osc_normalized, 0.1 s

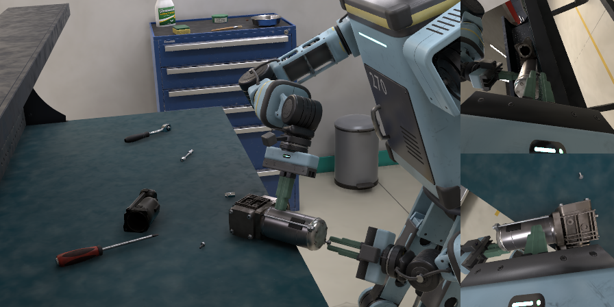R 372 82 85, 32 31 -90, 72 -69 2, 0. L 267 135 1, 72 -70 1, 37 37 -85, 8. Base. Camera 655 1385 697, -13 -93 -34, -99 15 -5

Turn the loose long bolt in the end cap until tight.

[0.000, 0.000, 0.000, 0.000, 0.000, 0.000, 1.00, 0.000, 0.000, 0.000, -0.012, 0.017, -0.006, 0.61, 0.000, 0.000, 0.000]
